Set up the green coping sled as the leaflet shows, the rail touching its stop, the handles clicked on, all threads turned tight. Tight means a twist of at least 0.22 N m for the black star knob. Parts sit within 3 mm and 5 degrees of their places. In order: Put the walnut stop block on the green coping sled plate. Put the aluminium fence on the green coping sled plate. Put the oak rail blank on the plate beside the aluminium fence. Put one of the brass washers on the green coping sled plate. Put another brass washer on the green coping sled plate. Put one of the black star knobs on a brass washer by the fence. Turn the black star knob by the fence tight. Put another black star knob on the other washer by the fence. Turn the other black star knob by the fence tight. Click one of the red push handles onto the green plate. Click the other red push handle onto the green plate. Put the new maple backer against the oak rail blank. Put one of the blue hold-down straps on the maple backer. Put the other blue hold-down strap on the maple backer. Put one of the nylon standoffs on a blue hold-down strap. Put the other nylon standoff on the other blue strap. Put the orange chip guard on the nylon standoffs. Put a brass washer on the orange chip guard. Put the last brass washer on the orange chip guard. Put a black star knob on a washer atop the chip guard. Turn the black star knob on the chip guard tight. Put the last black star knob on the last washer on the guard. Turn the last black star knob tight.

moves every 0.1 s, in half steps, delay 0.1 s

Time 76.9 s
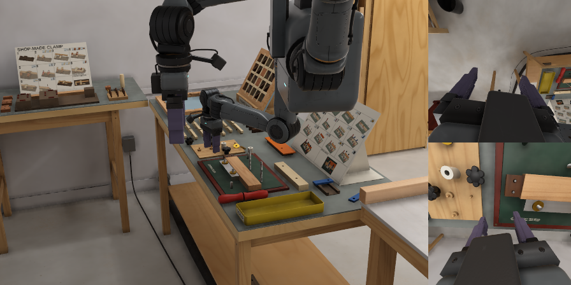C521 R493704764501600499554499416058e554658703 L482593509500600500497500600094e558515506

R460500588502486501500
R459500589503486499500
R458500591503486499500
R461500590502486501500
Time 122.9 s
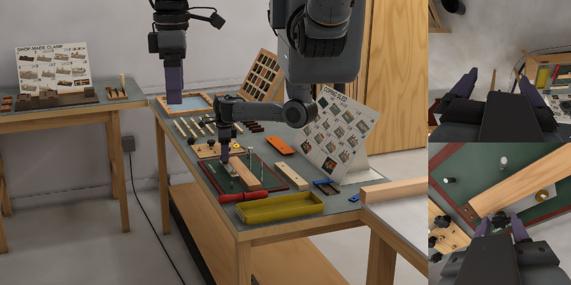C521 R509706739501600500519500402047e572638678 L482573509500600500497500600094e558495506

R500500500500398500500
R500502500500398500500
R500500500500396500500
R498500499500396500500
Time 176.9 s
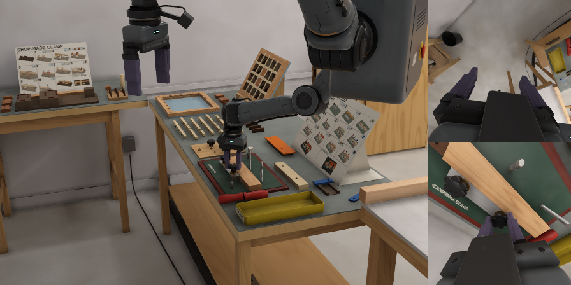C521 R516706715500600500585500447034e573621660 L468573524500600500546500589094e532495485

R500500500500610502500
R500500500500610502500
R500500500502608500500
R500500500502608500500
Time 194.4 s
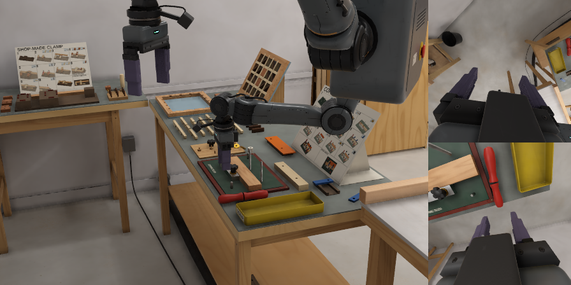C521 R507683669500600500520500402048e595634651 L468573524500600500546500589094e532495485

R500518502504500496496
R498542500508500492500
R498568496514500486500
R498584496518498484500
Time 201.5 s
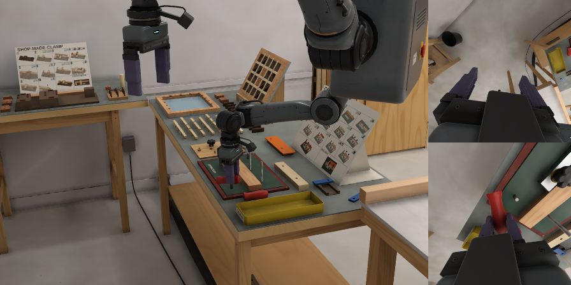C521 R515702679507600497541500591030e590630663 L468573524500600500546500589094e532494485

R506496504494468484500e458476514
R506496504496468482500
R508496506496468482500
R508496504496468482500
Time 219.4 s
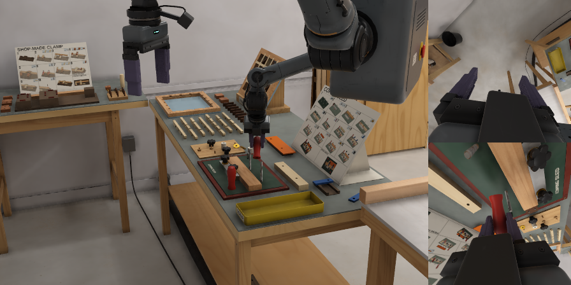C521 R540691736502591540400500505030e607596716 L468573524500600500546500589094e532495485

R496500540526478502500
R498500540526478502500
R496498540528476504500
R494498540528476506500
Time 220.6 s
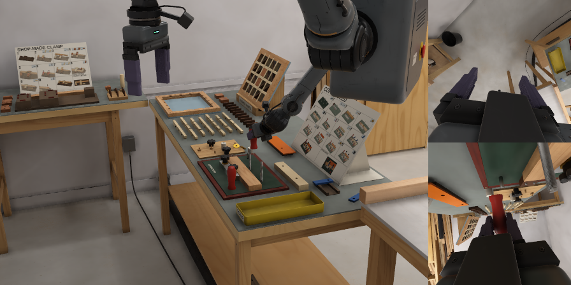C521 R537690762460550577411500454030e610589720 L468573524500600500546500589094e532495485

R496518516512488506500
R498516506506494502500
R496504502502498502500
R500500502
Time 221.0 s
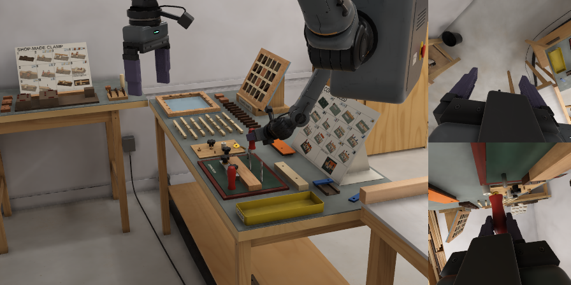C521 R536693765452542577415500447030e608593717 L468573524500600500546500589094e532494485

hold
hold
hold
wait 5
R488502486500490500500e504502498
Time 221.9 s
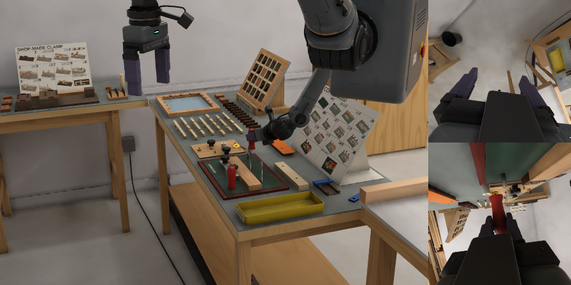C521 R536693765452542577415500447030e608593717 L468573524500600500546500589094e532494485

R476504476498480498500e508506498
R480512478498482498500e506512496
R488514490500490500500e502516492
R496516494e500518490
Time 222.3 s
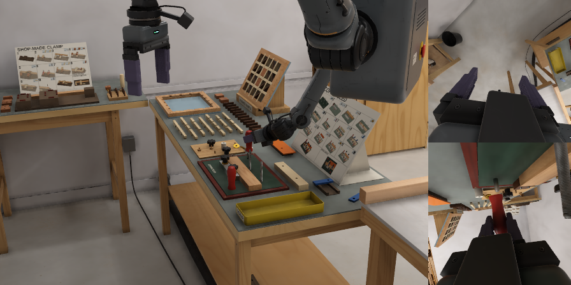C521 R532695761445543571421501438030e609596716 L468573524500600500546500589094e532495485

R498514498e500516490
R500510500
hold
hold
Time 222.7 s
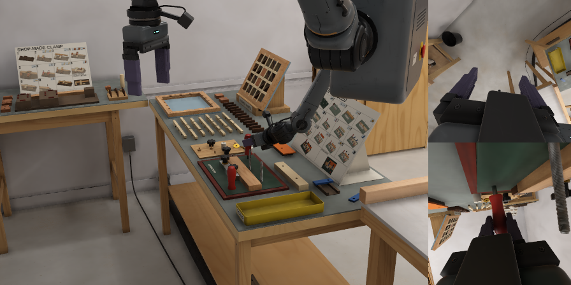C521 R532697761444543571422500438030e609598715 L468573524500600500546500589094e532494485

hold
R500510500
R500522500
R500524500
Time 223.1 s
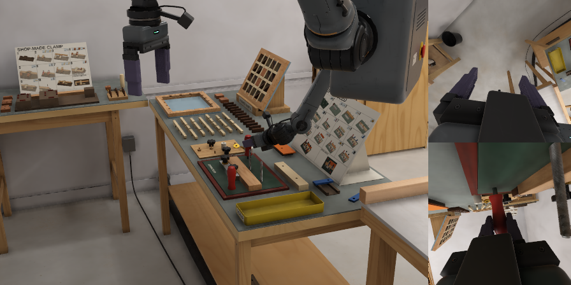C521 R532700761444543571422500438030e608600713 L468573524500600500546500589094e532495485

R500520500
R500516500
R500514500
hold
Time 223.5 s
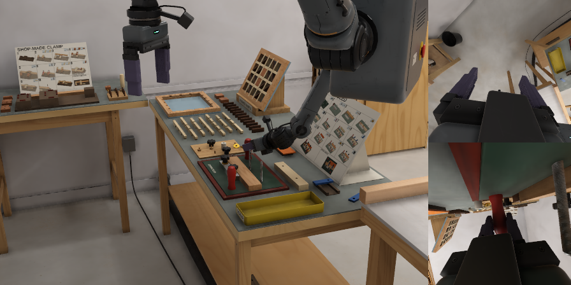C521 R532702761444542571422500438030e606603711 L468573524500600500546500589094e532494485

R502516498498498498500
hold
hold
R502504498
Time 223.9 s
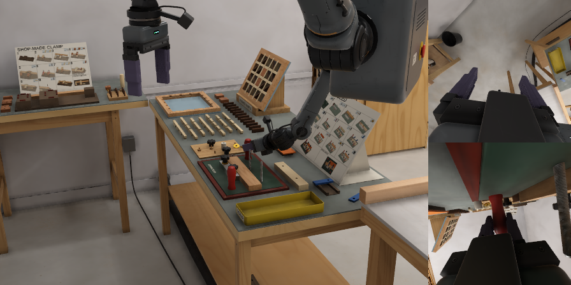C521 R532702761443541571422500438030e606603711 L468573524500600500546500589094e532495485

R502496498
R502494498
hold
hold
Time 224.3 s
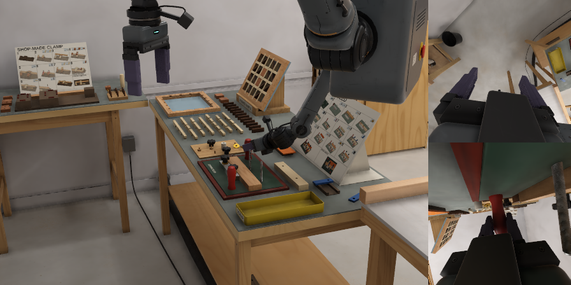C521 R532702761444544570422500437030e607602712 L468573524500600500546500589094e532495485

hold
R500494500500500500517
hold
hold
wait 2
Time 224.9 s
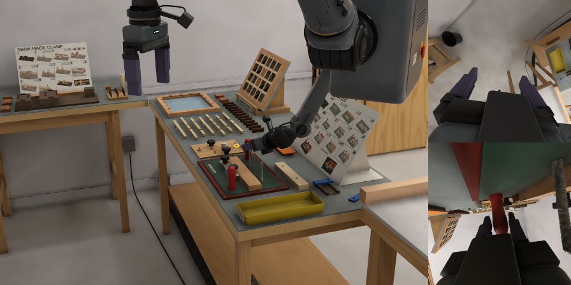C521 R532702761444544570422500437047e607601712 L468573524500600500546500589094e532494485

hold
R500490500
R500472500
R506464498494502494500
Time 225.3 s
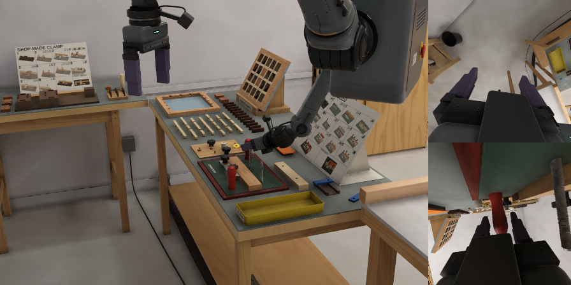C521 R532700761444544570422500437047e608599714 L468573524500600500546500589094e532495485

R512466492484504488500
R516476486476504482517
R518494480474504480500
R518506478472506480500
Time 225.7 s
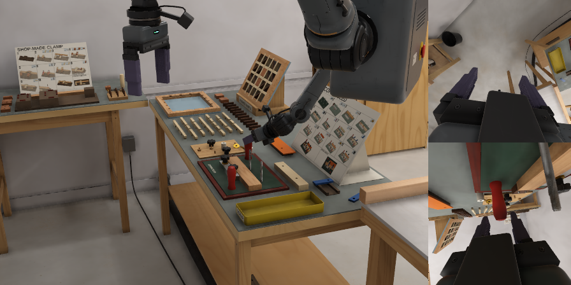C521 R535694759451558565420500439047e616588721 L468573524500600500546500589094e532495485

R520508480472506480500
R520508482470506480500
R522508480470506480500
R520508478470506480500
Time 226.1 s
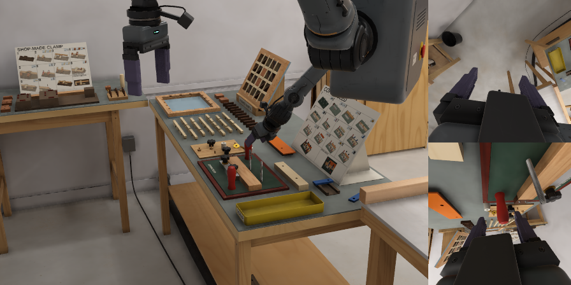C521 R540696754464577552418500443064e619584723 L468573524500600500546500589094e532495485

R522508478470506480500
R522508478470506480500
R522506478470506480500
R522506478470506482500
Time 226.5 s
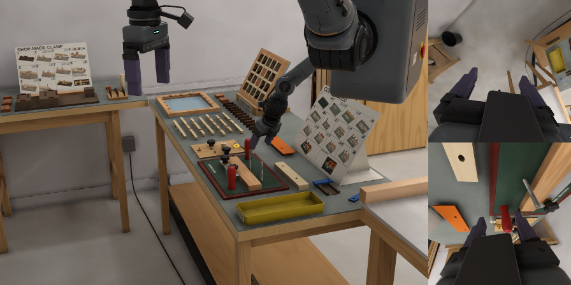C521 R545697749478591535415500447064e616582723 L468573524500600500546500589094e532495485

R522506476470506482500
R526506472470506482500
R530504468470508482500e476496498
R540504458474512484500
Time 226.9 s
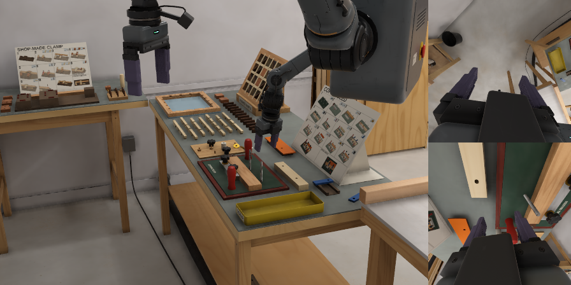C521 R550698743492599513413500451064e612582723 L468573524500600500546500589094e532495485

R552506446478518490500
R568514438486522494500
R568518438494522496500
R550524450498516498500
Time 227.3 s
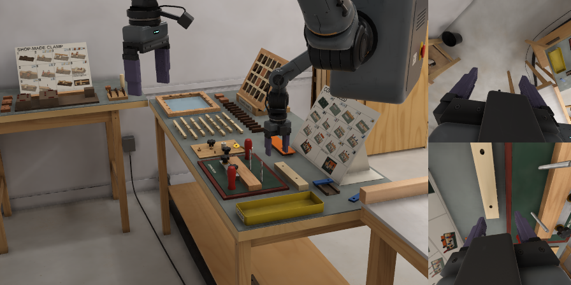C521 R563700731500600500407500464064e620582723 L468573524500600500546500589094e532495485

R524532476500508500500
R506530494
R500516498
hold
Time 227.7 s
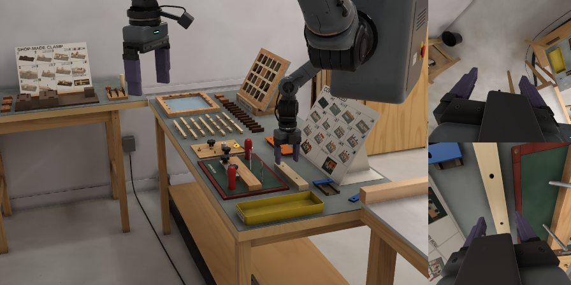C521 R568706726500600500405500469064e621585723 L468573524500600500546500589094e532495485

R500502500
hold
R500500500
hold
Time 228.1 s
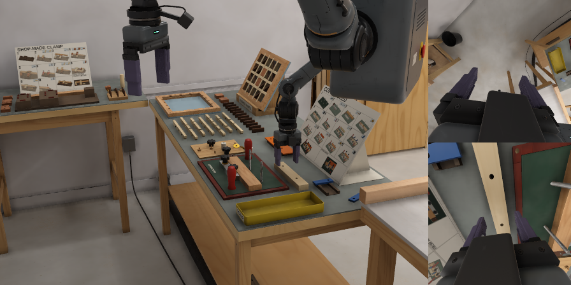C521 R568707726500600500405500469064e621585723 L468573524500600500546500589094e532495485

R500510502
R500526502
R500536500
R500532500
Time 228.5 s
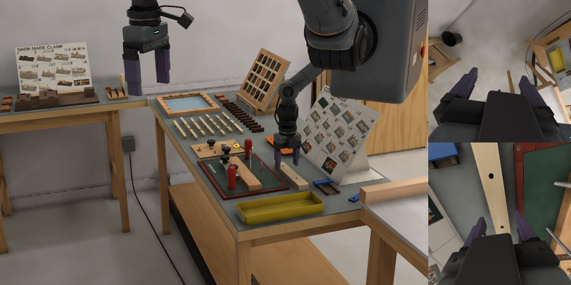C521 R568711726500600500405500469064e619588721 L468573524500600500546500589094e532495485

R500522500
hold
hold
R498500500500500500460
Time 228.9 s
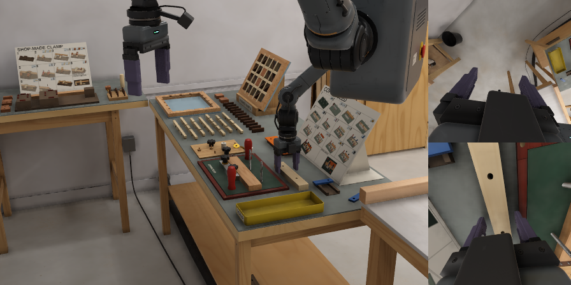C521 R568714726500600500405500469064e618589721 L468573524500600500546500589094e532494485

R498500500500500500460
R500500500500500500460
hold
R500500500
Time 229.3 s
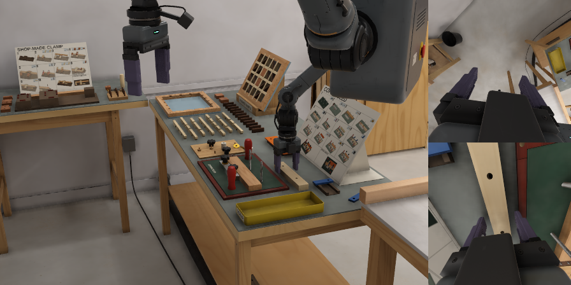C521 R568714726500600500405500469053e618589720 L468573524500600500546500589094e532495485

R500500500500500500460
R500500500500500500460
hold
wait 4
R498484500
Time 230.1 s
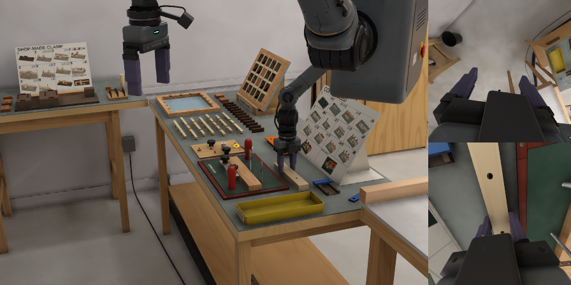C521 R568714726500600500405500469040e618589720 L468573524500600500546500589094e532495485

R494468500
R478450504
R460438504
R442436506498502500500e472472508
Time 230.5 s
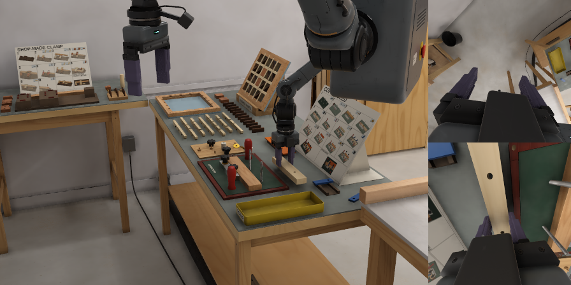C521 R563704727500600500405500469040e618585722 L468573524500600500546500589094e532495485

R436440506
R434442506500502500500
R440446506
R452458504
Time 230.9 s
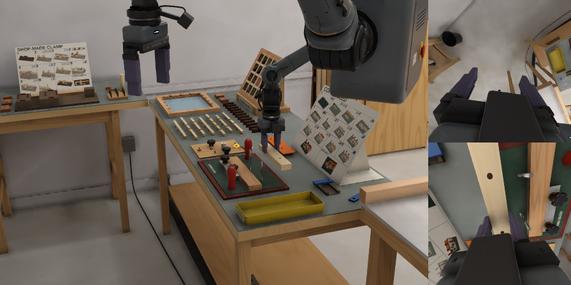C521 R549691728500600500404500471040e610580723 L468573524500600500546500589094e532494485

R468472502
R486486500
R496494502
hold
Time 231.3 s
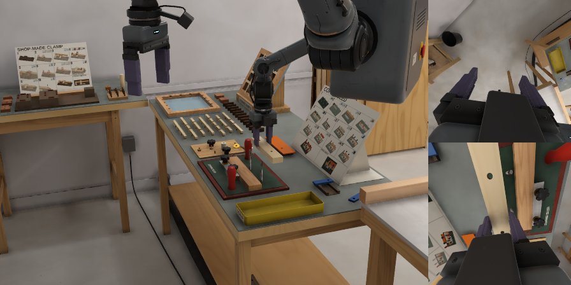C521 R545687728500600500404500470040e607579723 L468573524500600500546500589094e532494485

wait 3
R500500500
hold
hold
R486502496
R470504490
R458504486
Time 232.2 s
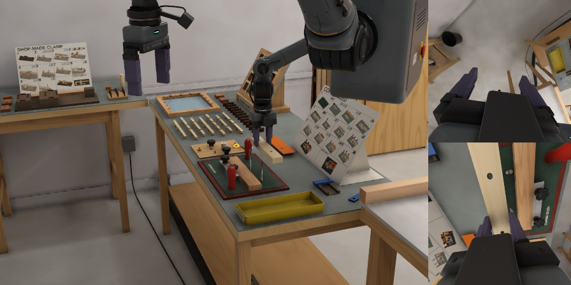C521 R543688728500600500404500471040e604580722 L468573524500600500546500589094e532495485

R458506488
R472510492
R488514496
R498516500
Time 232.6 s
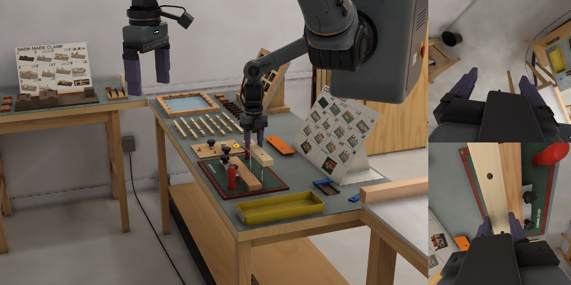C521 R535690725500600500404500471040e598583719 L468573524500600500546500589094e532494485

R500514500
hold
R500502500
hold
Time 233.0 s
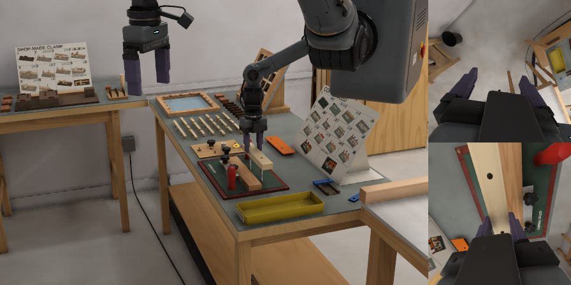C521 R535692726500600500404500471040e597584719 L468573524500600500546500589094e532494485

hold
R500512500
R500528500
R500544498
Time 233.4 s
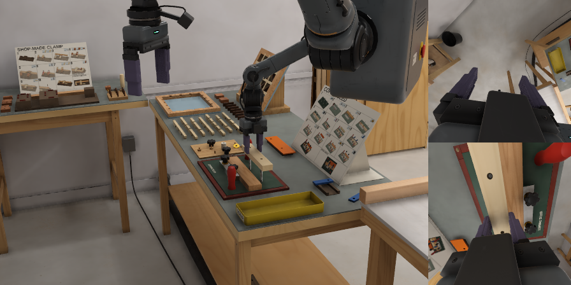C521 R535696726500600500404500470040e596585717 L468573524500600500546500589094e532495485

R500552500
R500552500
R502548500
R502534500
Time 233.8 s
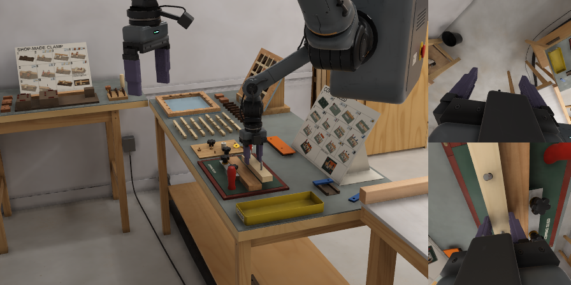C521 R535707725500600500404500470040e592592713 L468573524500600500546500589094e532494485

R500520500
R500508500
hold
hold
R500500500500500500512
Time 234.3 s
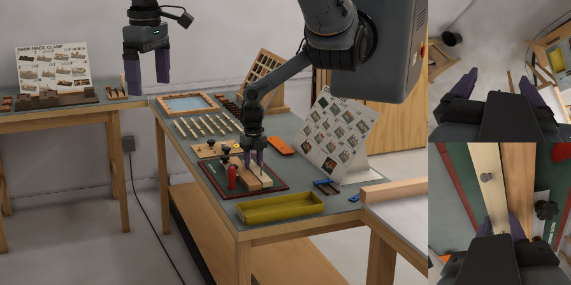C521 R536710725500600500404500470040e591593712 L468573524500600500546500589094e532494485

hold
hold
hold
R500498500
R500480500
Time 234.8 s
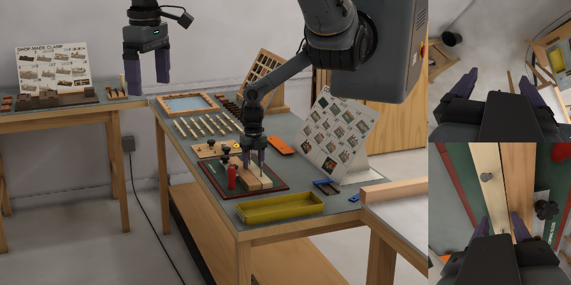C521 R536710725500600500404500470052e592593712 L468573524500600500546500589094e532495485

R498458500
R498436502
R500424500
R502432500
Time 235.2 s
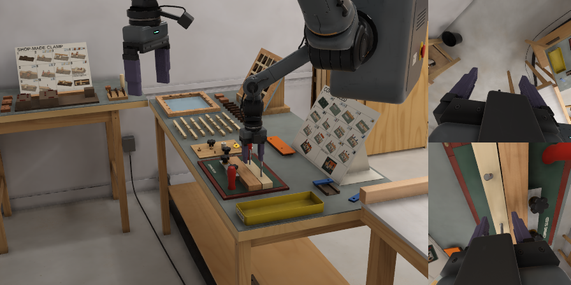C521 R535699725500600500404500470052e597586717 L468573524500600500546500589094e532495485

R500450500
R500476500
R500492500
hold
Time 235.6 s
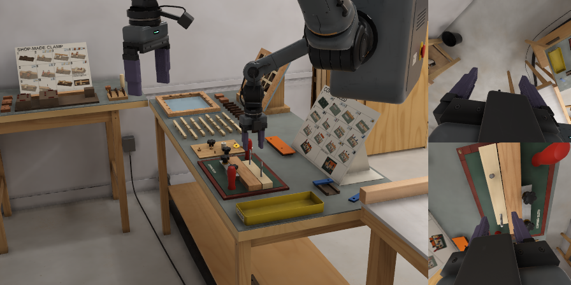C521 R535690726500600500404500470052e599583719 L468573524500600500546500589094e532495485

hold
B500499501
B500494508
B499484520
